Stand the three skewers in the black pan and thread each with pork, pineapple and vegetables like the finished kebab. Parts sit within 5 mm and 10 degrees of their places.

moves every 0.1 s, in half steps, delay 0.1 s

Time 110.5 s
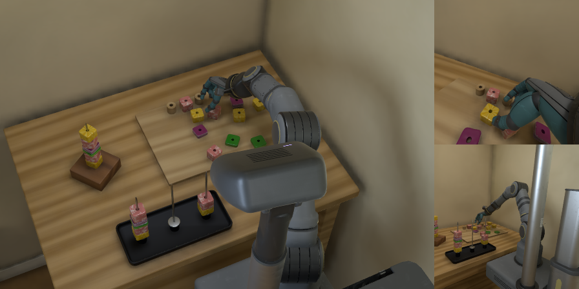C552 R497823540453587485469500595023t512515605i512564606m505536562e545750454

R471532491
R471544491
R478546493
R487544498
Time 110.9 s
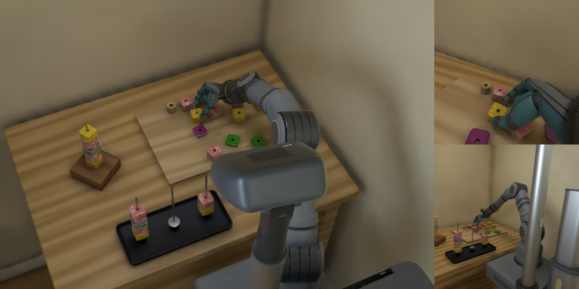C552 R493829539452586485469500595023t512515605i512564606m505536562e544751456

R494530500
hold
hold
hold
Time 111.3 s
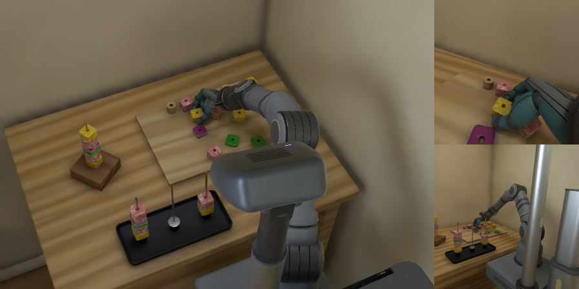C552 R491833538452586485469500595023t512515605i512564606m505536562e544753458

hold
Rt500506500i500492500
hold
Rt500505500i501492500
Rt500503499i501494499
Rt501508498i502491497m500500498
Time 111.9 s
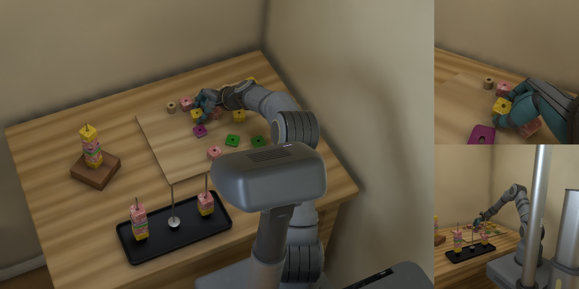C552 R491833538452586485469500595018t512517605i512559606m506536562e544753458

Rt501510498i501490497m500500497
R503486500
R502464499i501492498m500500497
R499428496500498500500m500500497
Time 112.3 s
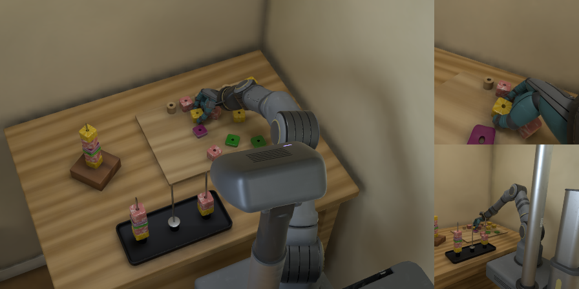C552 R491833538452586485469500595017t513517605i512558605m506536560e544753458

R495392488500494500500
R488372465500480500500m500500497
R477374430500460500500
R464394397500440500500
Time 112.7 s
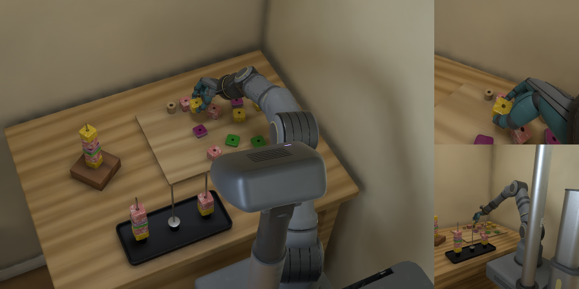C552 R491819537452586483466500594017t513518605i513558605m506536556e543747452

R455416370499424498500m500500498e497464450
R449432357499418498500e493472456
R445438350500414500500
R445442347500414500500m500501499
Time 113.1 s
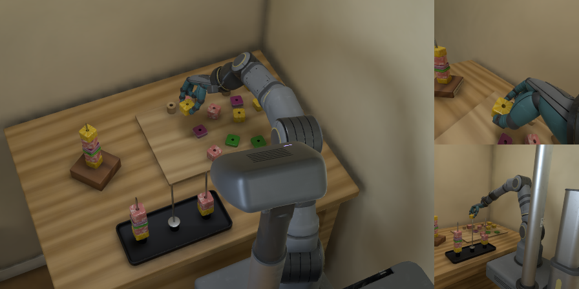C552 R484803517462587468435500576017t513518605i513558605m506536554e543741443

R445442347498412501500
R445444347497412500500
R444442345497412500500
R442444344500412500500
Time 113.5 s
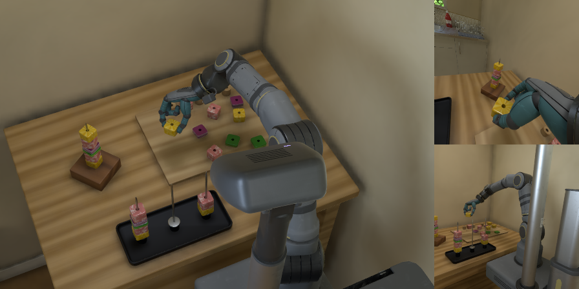C552 R476794492481587454407500537017t513518605i513558605m506537553e541738437

R443448341500412500500
R443456341498416501500
R444470340497420500500
R449482351497434500500
